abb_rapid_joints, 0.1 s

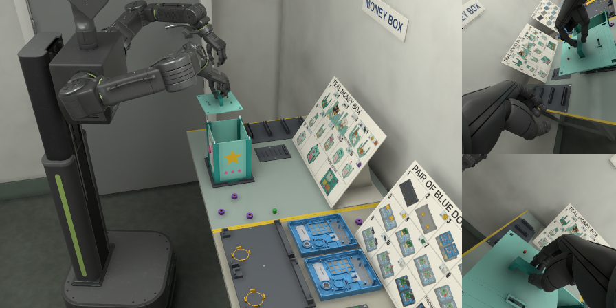R joints 107 5 -103 105 65 -73 92, 457 118 231, 1 0 -100, 96 27 1, 7, tips 12 28 105, 20 47 106, 5 49 105, -8 36 47, -18 35 43. L joints 135 91 -124 124 92 -62 6, 431 327 259, 0 0 -100, -88 48 0, 15, tips 13 -25 104, 20 -53 105, 5 -53 105, -8 -34 55, -18 -33 50. Torso joints 731. Base. Camera 594 -1472 1092, -5 82 -58, 100 5 -2
T_ROB_R: MoveAbsJ [107.5,4.8,-102.5,104.9,65.4,-72.9,91.8], vmax, fine, tool0;
T_ROB_R: g_MoveTo 7.3;
T_ROB_R: Set_thumb [11.8,28.1,104.6];
T_ROB_R: Set_index [20.3,47.3,106.0];
T_ROB_R: Set_middle [5.1,48.8,105.1];
T_ROB_R: Set_ring [-8.2,35.6,47.3];
T_ROB_R: Set_little [-18.4,35.3,43.0];
T_ROB_L: MoveAbsJ [134.5,91.1,-124.2,124.2,91.7,-62.1,5.8], vmax, fine, tool0;
T_ROB_L: g_MoveTo 14.8;
T_ROB_L: Set_thumb [12.6,-25.5,104.4];
T_ROB_L: Set_index [19.8,-53.1,105.2];
T_ROB_L: Set_middle [4.9,-52.6,104.9];
T_ROB_L: Set_ring [-8.0,-34.3,55.1];
T_ROB_L: Set_little [-18.3,-33.1,49.7];
Set_torso [731.2];
Set_base [0.0,0.0,0.0];

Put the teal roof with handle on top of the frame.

T_ROB_R: MoveAbsJ [111.2,16.0,-105.8,111.3,67.2,-68.4,87.7], vmax, fine, tool0;
T_ROB_R: g_MoveTo 0.0;
T_ROB_R: Set_thumb [13.6,42.1,100.6];
T_ROB_R: Set_index [18.4,38.9,103.0];
T_ROB_R: Set_middle [4.8,43.0,102.3];
T_ROB_R: Set_ring [-8.3,34.8,48.0];
T_ROB_R: Set_little [-18.2,35.4,43.1];
T_ROB_L: Set_thumb [12.9,-25.0,104.4];
T_ROB_L: Set_index [19.8,-52.6,105.3];
T_ROB_L: Set_middle [4.9,-52.5,104.7];
T_ROB_L: Set_ring [-8.1,-34.4,54.4];
T_ROB_L: Set_little [-17.7,-32.9,49.3];
Set_base [0.1,0.1,0.0];
